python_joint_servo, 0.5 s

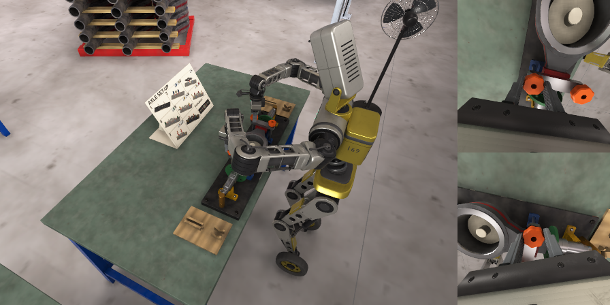R joints 84 30 -80 104 -94 98 49, 418 -85 986, 0 0 -100, 42 -91 0, 40. L joints 109 46 -111 109 -80 79 -29, 419 186 987, 0 0 -100, -100 -1 0, 39. Torso joints 427. Base. Camera 56 985 1933, 29 -61 -74, -90 -44 1
right.servo_j([1.460, 0.516, -1.393, 1.808, -1.634, 1.715, 0.851])
right.gripper.move(0.040)
left.servo_j([1.904, 0.795, -1.936, 1.909, -1.392, 1.383, -0.508])
left.gripper.move(0.039)
torso.move(0.427)
base.move(0.000, 0.000, 0.000)

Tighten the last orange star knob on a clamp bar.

right.servo_j([1.461, 0.515, -1.393, 1.808, -1.634, 1.714, 0.718])
right.gripper.move(0.030)
left.gripper.move(0.029)
